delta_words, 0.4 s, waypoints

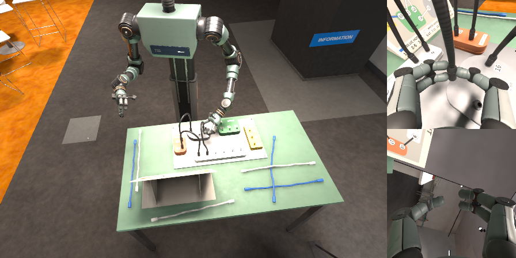R -389 767 725, 28 1 -96, 38 -92 10, 23, tips 0 -20 129, 12 19 131, -12 20 131. L 22 1093 833, -66 49 -56, -57 14 81, 10, tips 0 15 129, 12 -13 130, -12 -12 130. Base. Camera 1188, -3 78 62, 100 4 0

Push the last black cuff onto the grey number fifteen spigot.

R right 0 open 1t500500500i500500500m500500500 L left 24 up 10 away 8 tipnear 3 ccw 14 tipleft 6 close 10t500486491i500512493m500512494 B500500500
